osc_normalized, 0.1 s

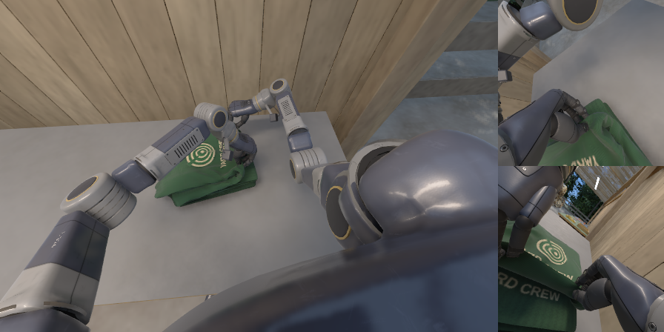R 605 -225 119, 16 38 -91, 34 85 41, 1, tips 16 35 124, 22 52 126, 1 51 126, -13 48 122, -28 49 109. L 432 -185 117, 5 18 -98, 23 96 19, 2, tips 15 -37 124, 25 -54 125, 3 -56 125, -13 -51 122, -28 -51 109. Base. Head -28 58. Camera 96 -34 688, 46 -25 -85, -47 -88 0

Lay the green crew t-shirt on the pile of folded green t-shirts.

[0.000, -0.014, -0.006, 0.000, 0.000, 0.000, 1.00, 0.000, 0.000, 0.000, 0.000, 0.000, 0.000, 0.000, 0.000, 0.000, 0.000, 0.000, 0.000, 0.000, 0.000, 0.000, 0.000, -0.014, -0.013, 0.000, 0.000, 0.000, 1.00, 0.000, 0.000, 0.000, 0.000, 0.000, 0.000, 0.000, 0.000, 0.000, 0.000, 0.000, 0.000, 0.000, 0.000, 0.000, 0.000, 0.000, 0.000, 0.000, 0.000]
